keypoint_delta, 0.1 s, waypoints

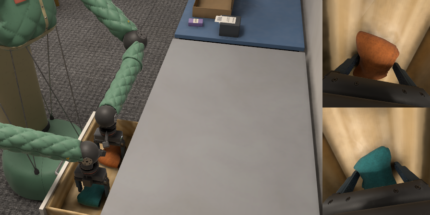R -270 1244 1023, 0 100 0, 98 0 -22, 100. L -224 1245 1228, 0 100 1, -98 0 22, 100. Base. Camera 1919, 0 63 78, 100 1 0

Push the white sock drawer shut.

R500410500500500499500500501 L500390500500500500500500500 B500500500
